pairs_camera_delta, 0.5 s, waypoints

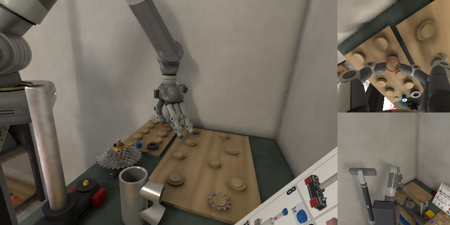R -5 50 751, -3 95 31, 62 27 -74, 32, tips 0 -30 158, 30 111 168, 0 25 160, -30 113 166. Camera 320, 4 -95 -31

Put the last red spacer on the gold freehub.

position x=-35 y=-12 z=-74 rotation rx=+0.5 ry=-16.2 rz=-5.2 grip=-15 thumb thumb_x=+0 thumb_y=+1 thumb_z=-1 index index_x=+0 index_y=+5 index_z=-4 middle middle_x=+0 middle_y=-2 middle_z=-1 ring ring_x=+0 ring_y=-2 ring_z=+1
